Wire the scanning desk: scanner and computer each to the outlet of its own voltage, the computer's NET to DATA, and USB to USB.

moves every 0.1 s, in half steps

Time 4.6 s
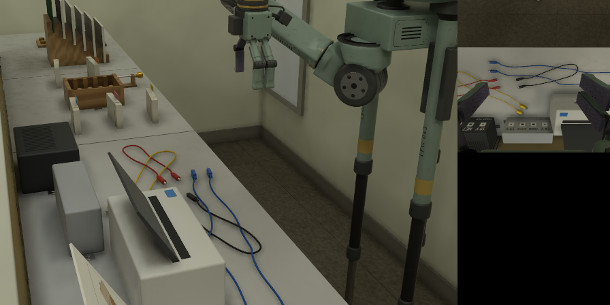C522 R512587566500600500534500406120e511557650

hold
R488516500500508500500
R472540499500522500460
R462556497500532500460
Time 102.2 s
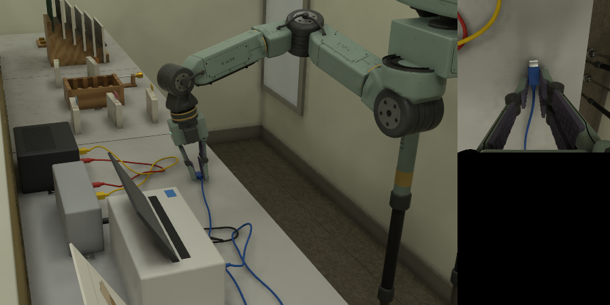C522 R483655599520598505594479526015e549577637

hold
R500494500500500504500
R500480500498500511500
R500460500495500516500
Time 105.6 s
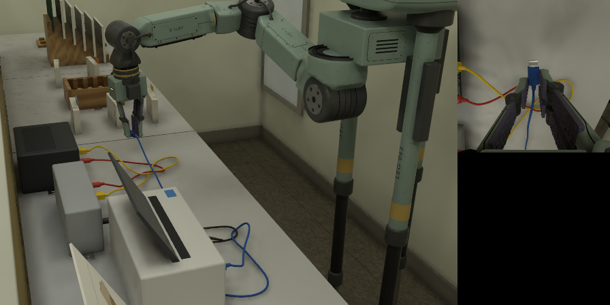C522 R439637624503600507586494551015e517571660

B507491500
hold
hold
hold
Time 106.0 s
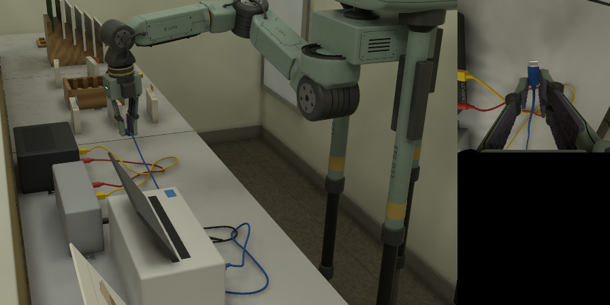C522 R436637626503600507586494551015e515571662

hold
hold
hold
R488500504503478502500
R475500510506456506500
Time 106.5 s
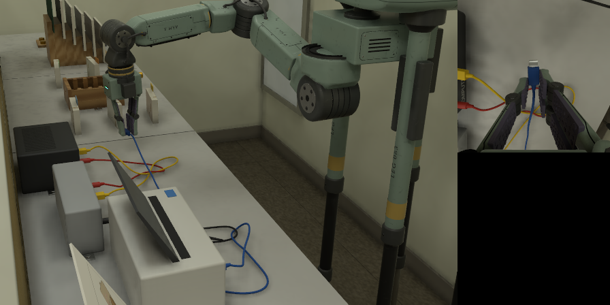C522 R435637627501600509583494556015e515571662

R472500511507448507500
R472500511506448509500
R472498511505448510500
R471500512505448510500
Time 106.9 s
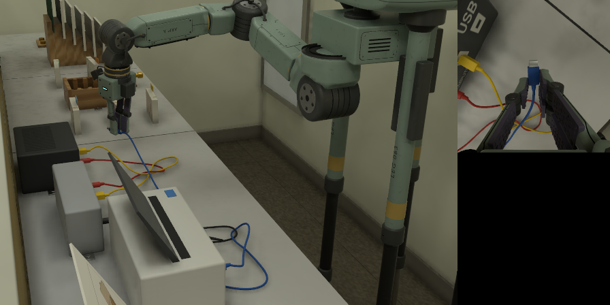C522 R429637629492599512556495583015e514573663

R472502511504450509500
R473506509504448509500
R474510507503448511500
R475512506501448510500
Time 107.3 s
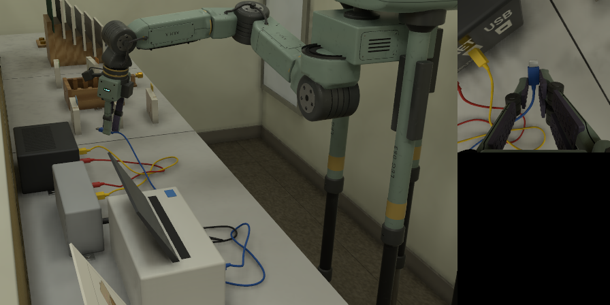C522 R423638631480598509521495598015e516577665

R473516505499448509500
R475518503498448511500
R477520499498448511500
R478518498498450511500
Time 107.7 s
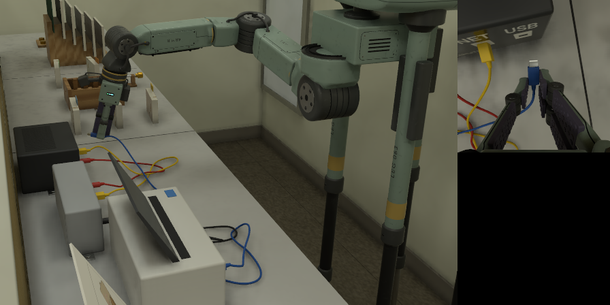C522 R417642632472596499483496598015e518584668

R485512498498470506500
R496504500498490503500
hold
R500500500500500500500
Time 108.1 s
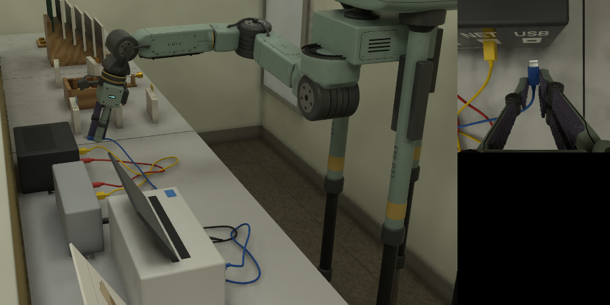C522 R416644631469595494470496595015e518588669

R498502499499500497500
R491502499500496486500
R483502497499492476500
R479500492502494471500
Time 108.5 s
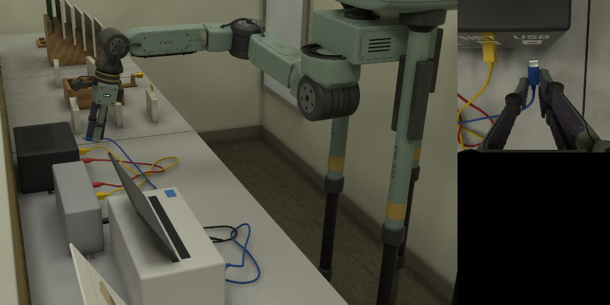C522 R414644631479597492467500594015e512587665

R479500492508498472500
R479498492510500473500
R479500492510500476500
R484500495507500485500
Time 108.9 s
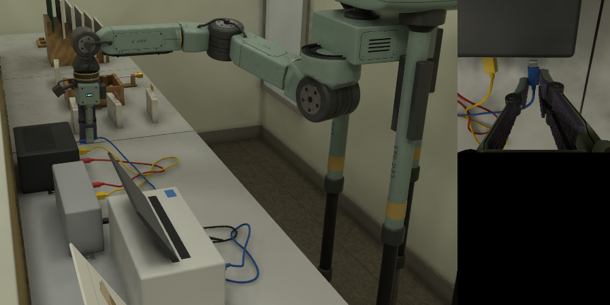C522 R409644629499600497466502594015e497585654

R490500496
R494500498
R495500497
R490500496501500498500
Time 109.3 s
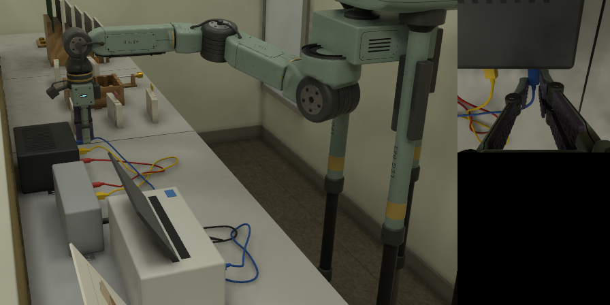C522 R408644629501600499466502594015e495585651

R489498495
R487500494
R485500493
R483502494498500506500
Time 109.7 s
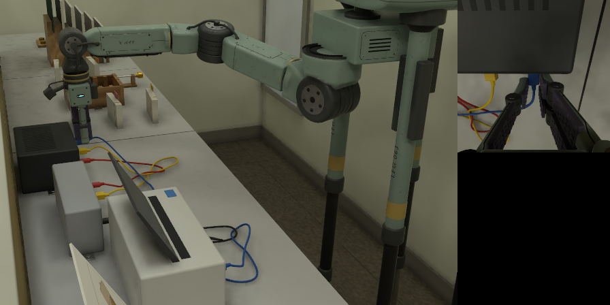C522 R407644628504600500466502594015e492586649

R483502494495500511500
R484504492494500513500
R484504492497500512500
R481502493498500506500
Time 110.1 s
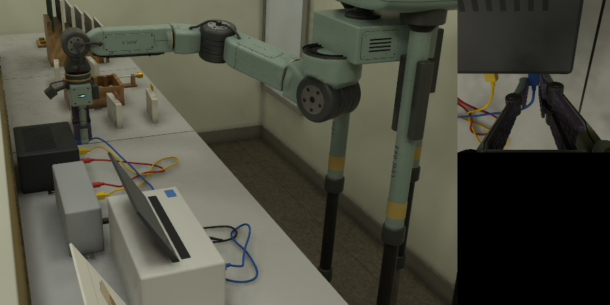C522 R407644628501600499466502594015e494586650

R479500492499500502500
hold
hold
R489502495498500506500
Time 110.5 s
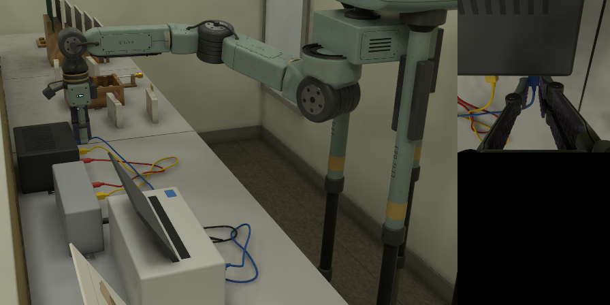C522 R406644628503600499466502594015e492586649

R493502496
R495502497500500504500
hold
hold
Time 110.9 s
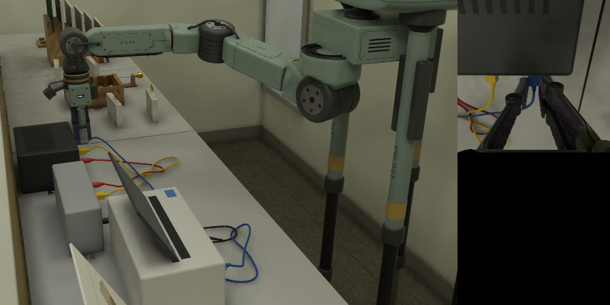C522 R406644628502600499466501594015e493585649

R487500494499500497500
R483498494500500496500
R483500494499498502500
R484504495497496512500
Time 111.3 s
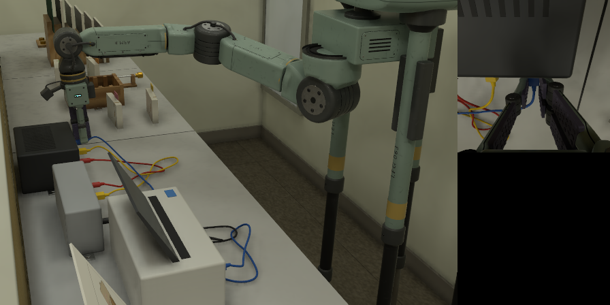C522 R406643628506600500465502594015e490586646

R484504495495498516500
R489504495493502515500
R492504495494504513500
R495504497497504512500
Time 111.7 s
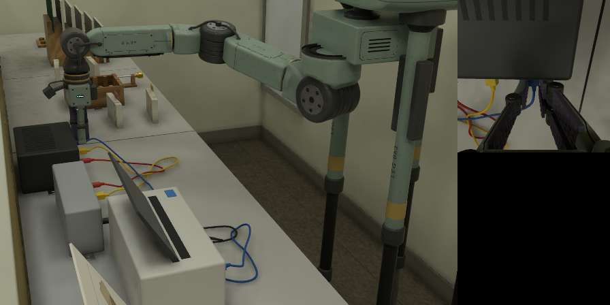C522 R405644628498600497465502594015e494586651

R493502496500506504500
R493500496500506496500
R492498495502500494500
R492498497502496497500
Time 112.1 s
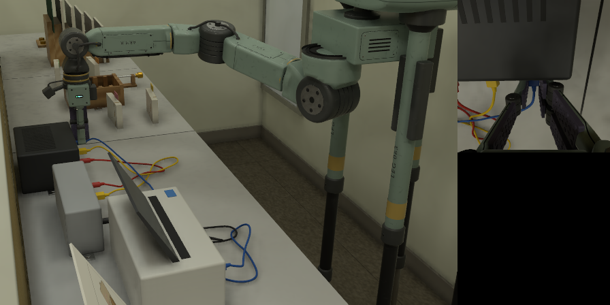C522 R405644628500600498468502595015e493586649

R498500499501496498500
R503500502
R506500502
hold
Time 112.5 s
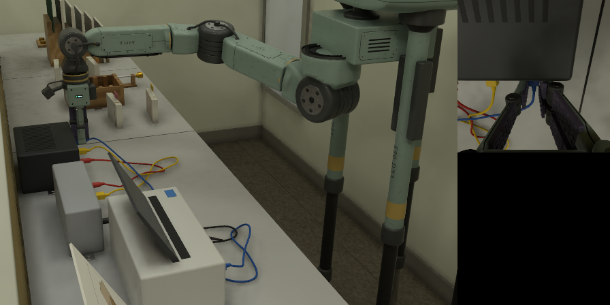C522 R405644628500600498466501594015e493586649

hold
R504500500499500497512
hold
hold
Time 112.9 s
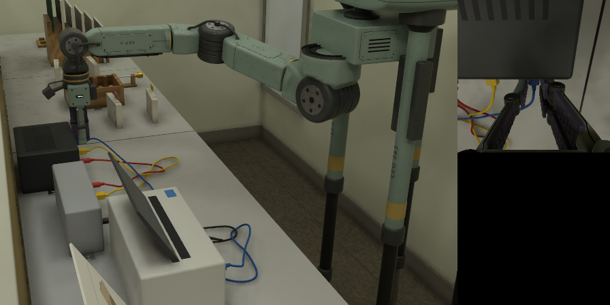C522 R405644628501600498467502594018e493586650

hold
R500498500
R502482501
R505464503
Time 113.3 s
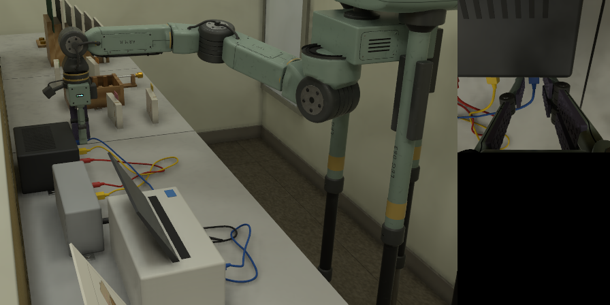C522 R406643628501600498466502594027e493585649

R511446505
R516436505
R527430510
R538428515502500501540
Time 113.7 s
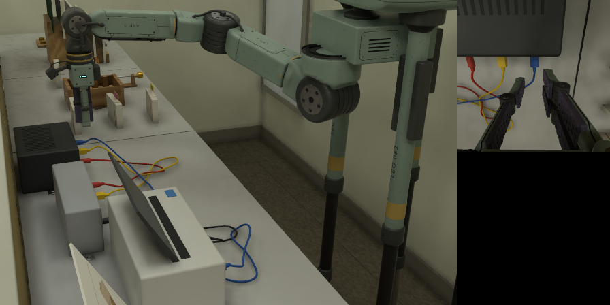C522 R409629629501600498467502594027e496578651

R552430519503500499540
R562432522503500499540
R557442522500500500540
R546454517500500500540
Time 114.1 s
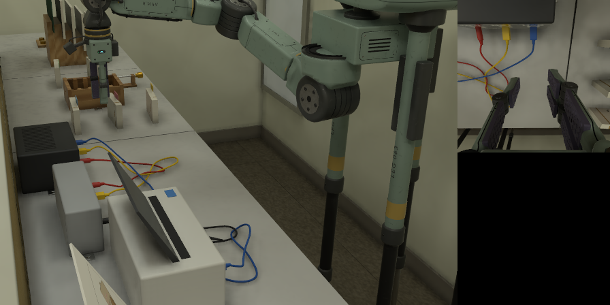C522 R421615633500600500467500594045e507570656

R525474509501500498535
hold
R500500500
hold
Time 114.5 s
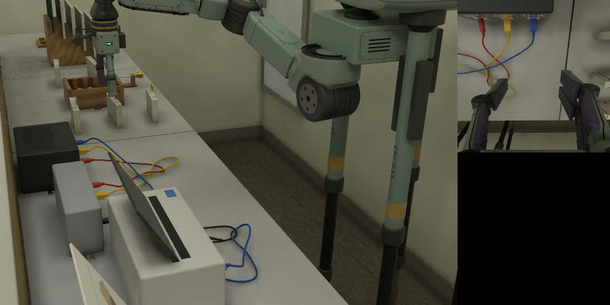C522 R424612634500600500466500594076e510568657

hold
hold
hold
hold
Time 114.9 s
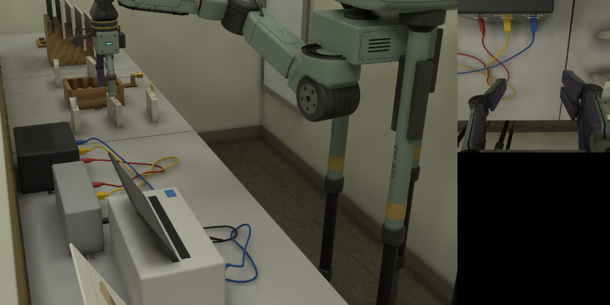C522 R424612635500600500466500594080e510568657

hold
hold
hold
hold
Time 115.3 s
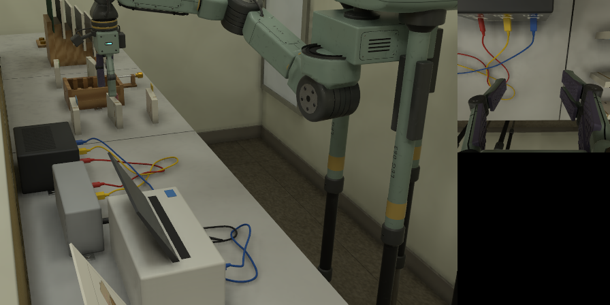C522 R424612635500600500467500594080e510568657

done
